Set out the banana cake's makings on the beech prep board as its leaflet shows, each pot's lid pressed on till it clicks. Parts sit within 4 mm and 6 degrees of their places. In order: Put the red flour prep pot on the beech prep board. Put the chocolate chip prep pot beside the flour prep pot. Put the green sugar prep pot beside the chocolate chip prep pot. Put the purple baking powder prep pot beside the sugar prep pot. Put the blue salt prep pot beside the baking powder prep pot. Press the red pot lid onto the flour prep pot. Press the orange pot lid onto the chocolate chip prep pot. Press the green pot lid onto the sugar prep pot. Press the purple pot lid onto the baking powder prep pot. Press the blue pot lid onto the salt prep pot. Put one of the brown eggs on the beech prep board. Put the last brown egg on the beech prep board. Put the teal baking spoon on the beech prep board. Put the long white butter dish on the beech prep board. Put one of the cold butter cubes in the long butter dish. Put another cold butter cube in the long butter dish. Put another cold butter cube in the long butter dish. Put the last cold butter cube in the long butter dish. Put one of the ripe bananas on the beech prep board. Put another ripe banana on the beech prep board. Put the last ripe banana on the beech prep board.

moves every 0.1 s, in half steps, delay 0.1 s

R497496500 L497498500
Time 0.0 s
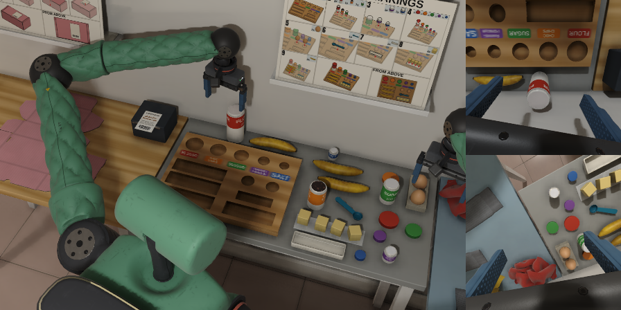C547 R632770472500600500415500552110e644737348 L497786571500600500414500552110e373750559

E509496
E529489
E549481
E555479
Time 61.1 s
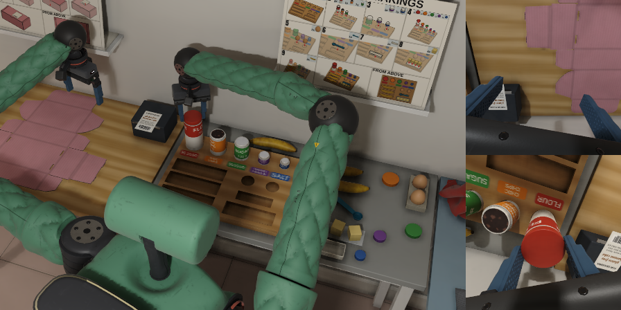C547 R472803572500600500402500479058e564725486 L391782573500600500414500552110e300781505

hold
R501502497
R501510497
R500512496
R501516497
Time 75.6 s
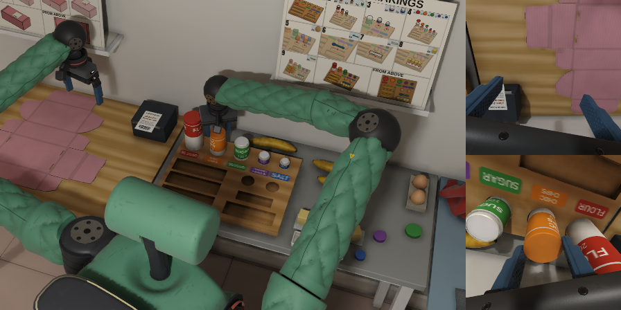C547 R491814567496598519402501479051e586726476 L391782573500600500414500552110e300781504

hold
hold
R500496496
R500488496
R502478495
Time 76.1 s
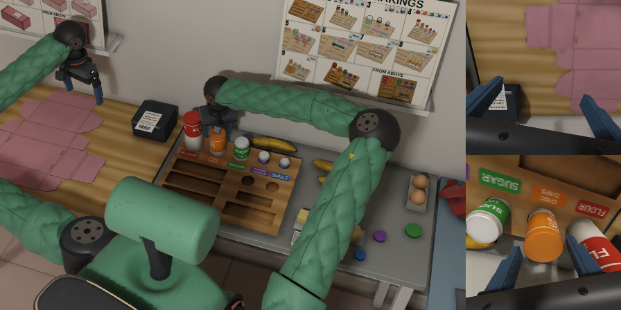C547 R491815566497598519402501479062e586726476 L391782573500600500414500552110e300781504

R505470491
R510466484500502500500e501490493
R526470476500504500500e512488483
R543480470500506500504e528494475
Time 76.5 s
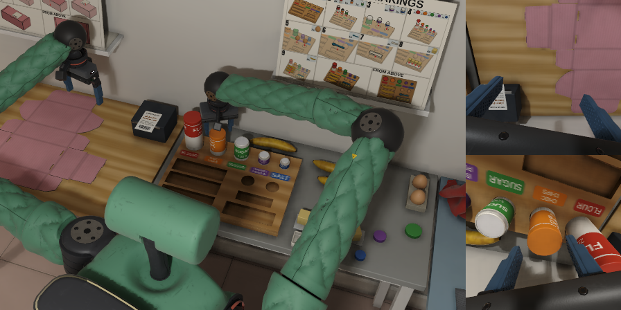C547 R493809565497598519402501480062e587723473 L391782573500600500414500552110e300781504

R565492460500508500500e546500467
R579500451498508501500e557502457
R588506448498508501500e562504450
R592512447500508500500e562508448
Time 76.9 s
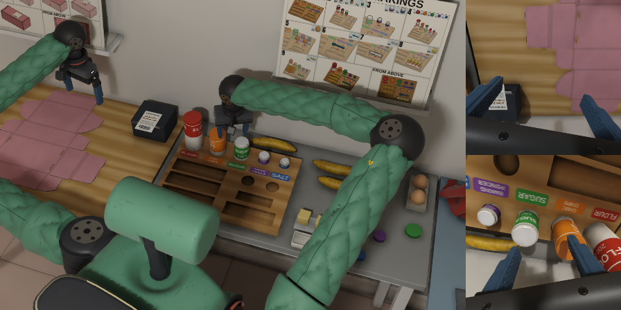C547 R506807557498598519401500485066e598720463 L391782573500600500414500552110e300781504

R590512448500510500500e561510446
R593512449500510500500e560514445
R591512449500508500500e556514442
R591512449497508499500e554516441
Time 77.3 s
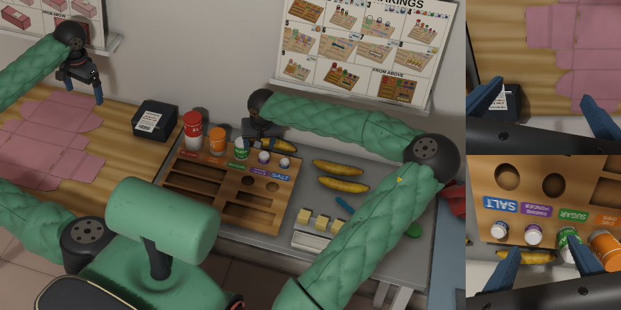C547 R526811546499598520400500492066e613721449 L391782573500600500414500552110e300781504

R593512449497508499500e553518439
R591510449500510500500e551518435
R591510449500510500500e548518435
R592510447499508498500e547522431
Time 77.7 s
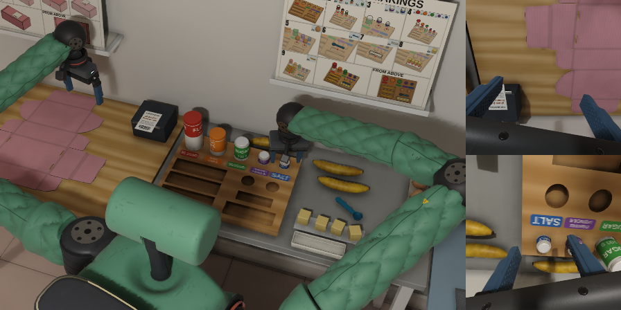C547 R546814536500598519400500499066e625724432 L391782573500600500414500552110e300781504

R593512449499508498500e544524430
R591512449500510500500e541526429
R592512451500510500500e539526430
R591514449499508498500e535528430
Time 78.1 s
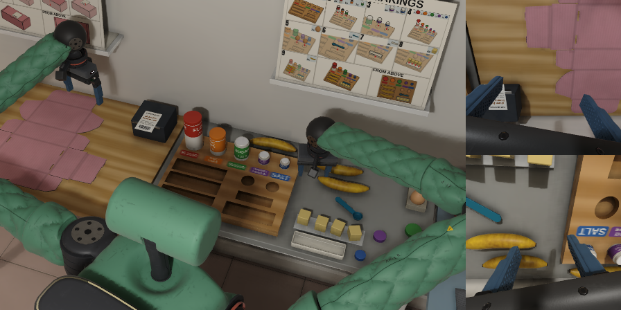C547 R567817525501598519400500506066e636728414 L391782573500600500414500552110e300781504

R591514449499508498500e532530429
R593512449500510500500e531532425
R591510449500510500500e527532427
R593512449500508500500e524534426
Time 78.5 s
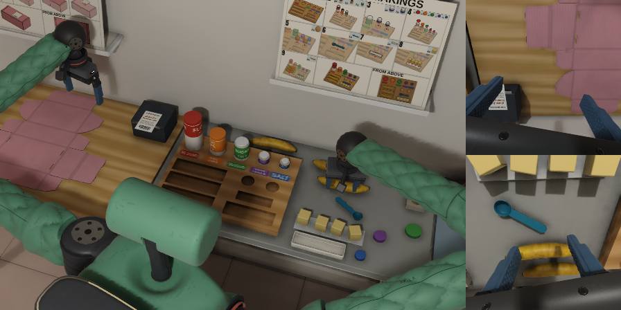C547 R587820514502598519401500512066e644735396 L391782573500600500414500552110e300781504

R593510449500508500500e522538425
R590508448500508500500e526562425
R590510448499508498500e523568429
R593510449501510497500e513548434
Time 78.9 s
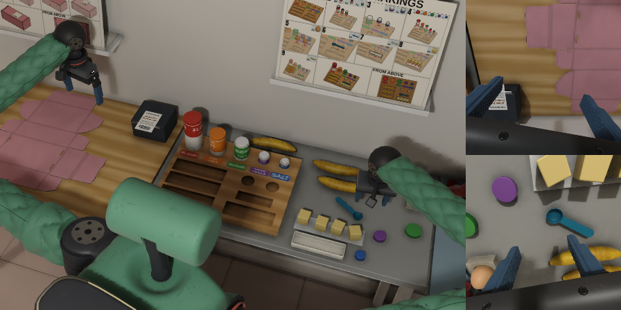C547 R607823503503598519402500518066e650745377 L391782573500600500414500552110e300781504

R594512450502510499500e506538435
R588516453500508500500e504536445
R572522461500508500500e504536458
R559526471499508498500e508548474
